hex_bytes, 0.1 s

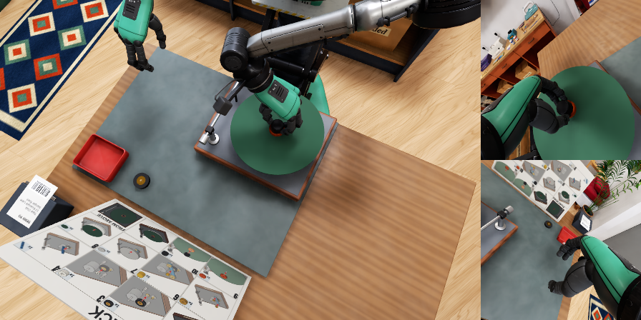R -239 538 437, 0 100 1, -46 0 -89, 52, tips 15 13 125, 24 80 126, 7 80 125, -10 40 66, -21 39 60. L 51 612 281, -1 100 -1, -90 -1 43, 21, tips 13 -28 124, 24 -65 125, 6 -63 124, -10 -41 57, -22 -41 52. Base. Camera 1588, -6 95 30, 100 6 0

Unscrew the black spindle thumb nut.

80080080080080080075680080080080080080080080080080080080080080080080080080080180B568EE4800800800800800800800800800800800800800800800800800800
